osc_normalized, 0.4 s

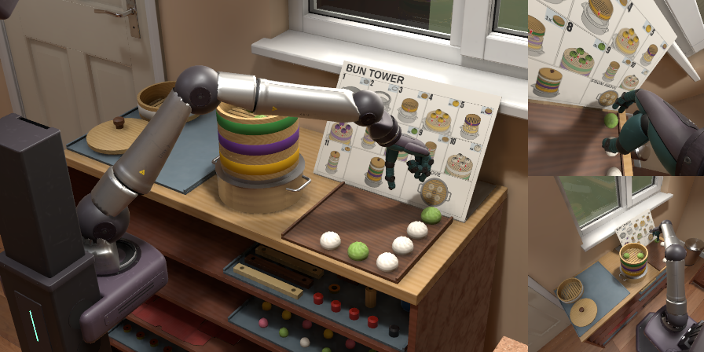R 571 -458 113, -4 -7 -100, 88 -47 -1, 60, tips 15 9 125, 24 84 125, 6 84 125, -10 40 66, -21 39 60. Base. Camera -808 -1115 1045, 68 52 -52, 59 -81 -5

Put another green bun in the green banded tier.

[0.091, -0.270, -0.223, -0.010, 0.011, 0.053, -0.27, 0.000, 0.000, 0.000, 0.000, 0.000, 0.000, 0.000, 0.000, 0.000, 0.000, 0.000, 0.000, 0.000, 0.000, 0.000, 0.000, 0.000, 0.000]
